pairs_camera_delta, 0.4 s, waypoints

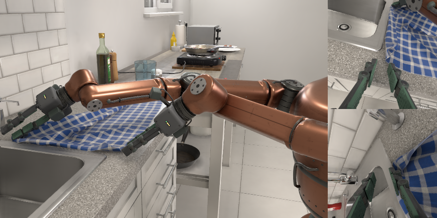R -467 68 950, -84 55 0, 29 46 84, 37. L -89 105 865, -74 55 40, 27 -30 91, 30. Camera 555, 0 -95 -31

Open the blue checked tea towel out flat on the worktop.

R: position x=+22 y=-47 z=+5 rotation rx=-0.2 ry=+1.7 rz=-1.2 grip=+4 | L: position x=+14 y=-25 z=-18 rotation rx=-0.1 ry=+0.1 rz=-0.4
